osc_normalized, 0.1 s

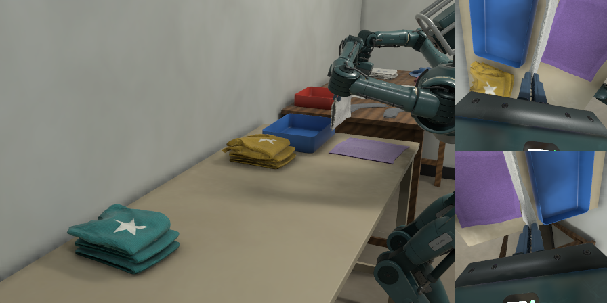R 440 -210 222, 23 6 -97, 97 0 23, 4. L 439 0 223, 24 -6 -97, -97 0 -24, 4. Base. Camera -108 2085 676, 41 -86 -30, -90 -44 0

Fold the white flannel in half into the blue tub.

[0.000, 0.000, 0.000, 0.000, 0.000, 0.000, 1.00, 0.000, 0.000, 0.000, 0.000, 0.000, 0.000, 1.00, 0.002, -0.003, 0.001]
